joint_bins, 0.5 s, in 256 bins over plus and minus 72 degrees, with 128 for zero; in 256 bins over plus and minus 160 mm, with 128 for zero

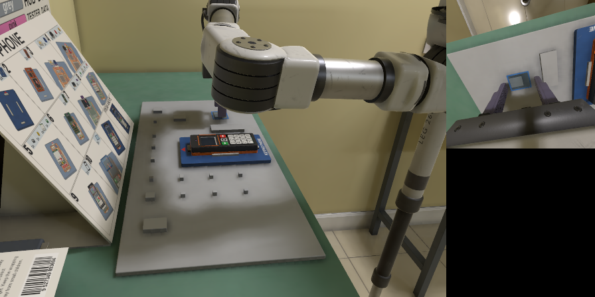R joints -11 93 84 109 85 95 82, 584 -323 41, 0 0 -100, 0 100 0, 56. Torso joints 527. Camera 702 520 381, -13 -87 -47, -99 14 3

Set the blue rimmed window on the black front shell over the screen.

129 128 128 127 128 128 128 131 128
